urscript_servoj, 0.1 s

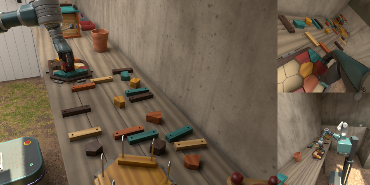R joints 108 33 -118 121 82 -102 163, 435 -143 84, 0 0 -100, 23 -97 0, 38, tips 15 17 124, 24 71 126, 6 69 125, -10 43 56, -22 42 51. Torso joints 672. Base. Camera 204 -1328 625, 43 73 -52, 88 -48 5
servoj([1.8844, 0.5673, -2.0626, 2.1185, 1.4368, -1.7841, 2.8362])
rq_move(154)
set_thumb([0.015, 0.017, 0.124])
set_index([0.024, 0.071, 0.126])
set_middle([0.006, 0.069, 0.125])
set_ring([-0.010, 0.043, 0.056])
set_little([-0.022, 0.042, 0.051])
set_torso([0.672])
set_base([0.000, 0.000, 0.0000])

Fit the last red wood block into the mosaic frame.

servoj([1.8721, 0.5636, -2.0679, 2.1136, 1.4252, -1.7783, 2.8403])
rq_move(192)
set_thumb([0.016, 0.028, 0.123])
set_index([0.024, 0.065, 0.125])
set_middle([0.006, 0.064, 0.124])
set_little([-0.021, 0.042, 0.051])
set_base([0.000, 0.000, 0.0001])
